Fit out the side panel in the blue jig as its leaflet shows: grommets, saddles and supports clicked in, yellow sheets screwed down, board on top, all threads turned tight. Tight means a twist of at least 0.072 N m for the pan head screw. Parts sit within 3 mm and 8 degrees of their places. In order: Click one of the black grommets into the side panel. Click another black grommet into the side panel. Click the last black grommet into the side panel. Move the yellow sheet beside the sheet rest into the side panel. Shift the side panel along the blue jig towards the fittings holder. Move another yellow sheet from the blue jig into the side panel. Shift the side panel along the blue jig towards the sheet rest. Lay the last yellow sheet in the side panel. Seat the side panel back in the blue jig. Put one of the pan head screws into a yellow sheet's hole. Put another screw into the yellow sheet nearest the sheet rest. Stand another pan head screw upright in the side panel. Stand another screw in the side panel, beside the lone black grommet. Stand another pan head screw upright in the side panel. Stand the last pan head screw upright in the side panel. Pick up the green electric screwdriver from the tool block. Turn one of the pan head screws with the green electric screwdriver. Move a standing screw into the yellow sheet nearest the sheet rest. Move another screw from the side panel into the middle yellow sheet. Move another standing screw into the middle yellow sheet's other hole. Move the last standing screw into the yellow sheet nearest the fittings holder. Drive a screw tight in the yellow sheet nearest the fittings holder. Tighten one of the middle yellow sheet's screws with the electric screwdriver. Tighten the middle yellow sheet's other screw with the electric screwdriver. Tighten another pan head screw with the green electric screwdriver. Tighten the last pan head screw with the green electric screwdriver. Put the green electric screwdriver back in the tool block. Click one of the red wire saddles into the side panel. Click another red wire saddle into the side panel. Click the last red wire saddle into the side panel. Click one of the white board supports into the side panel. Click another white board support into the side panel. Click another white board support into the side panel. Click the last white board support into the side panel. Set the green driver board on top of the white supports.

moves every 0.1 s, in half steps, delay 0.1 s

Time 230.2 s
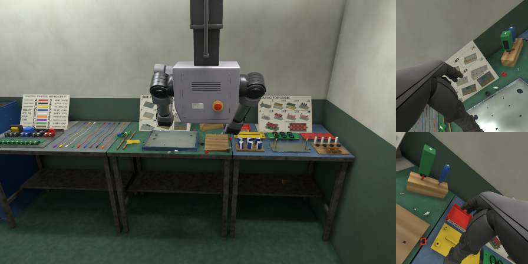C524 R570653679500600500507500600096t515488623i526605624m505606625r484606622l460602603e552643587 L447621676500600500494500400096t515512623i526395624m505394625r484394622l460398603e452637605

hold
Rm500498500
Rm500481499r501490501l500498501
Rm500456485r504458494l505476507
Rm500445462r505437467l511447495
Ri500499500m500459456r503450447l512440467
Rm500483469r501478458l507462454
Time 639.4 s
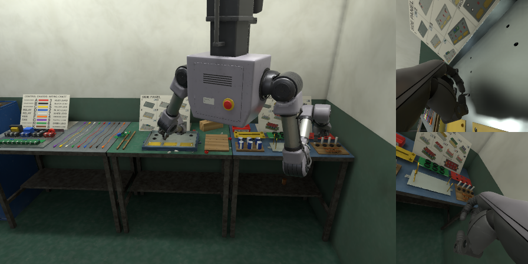C524 R661651552500600500556500583011t515528608i522565609m505543574r489540566l473538559e605643477 L435699667454588489543511410000t515463608i522445609m505456568r488459560l473462554e459632573

L504500501500500508500
hold
hold
L502504501497500512500
L504506499494502521500
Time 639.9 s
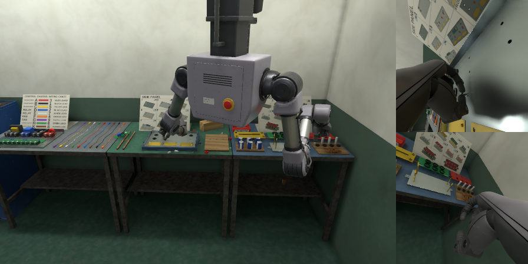C524 R661651552500600500556500583011t515528608i522565609m505543574r489540566l473538559e605643477 L436700667448585488541513410000t515463608i522445609m505456568r488459560l473462554e462632574

L508504500496502524500
L504504499496502522500
L502502501496502514500
hold
hold
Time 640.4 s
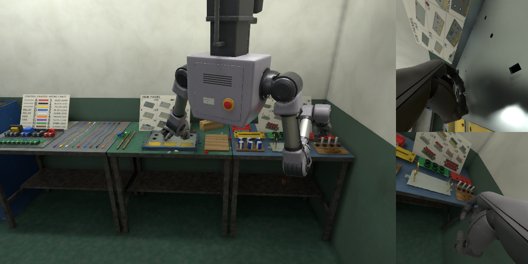C524 R661651552500600500556500583011t515528608i522565609m505543574r489540566l473538559e605643477 L436701667433573486537516409000t515463608i522445609m505456568r488459560l473462554e471633578

hold
Lt501499500i500502499
Lt500500501i500501500
Lt500501500i500499500
hold
Lt500501499i500498500
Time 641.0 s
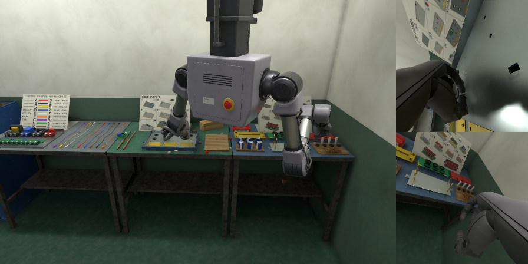C524 R661651552500600500556500583011t515528608i522565609m505543574r489540566l473538559e605643477 L436700667433573486537516408000t515464609i522445609m505456568r488459560l473462554e471633578

Lt500503500i500497500m500500501r500500501l500500501
Lt500505500i500495500m500500504r500501503l500501503
Lt500504500m500500505r500501505l500501504
Li500497500m500500504
Lm500500503r500500503l500500502
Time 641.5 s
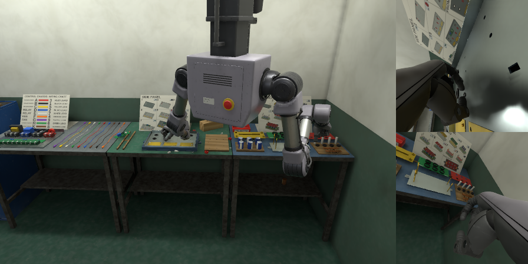C524 R661651552500600500556500583011t515528608i522565609m505543574r489540566l473538559e605643477 L436700667433573486537516408005t515468608i522440609m505457571r489460563l473462557e471633578

hold
Ll500500501
L500496500
L500488500
L496482499504498493500
L493484496507498481500
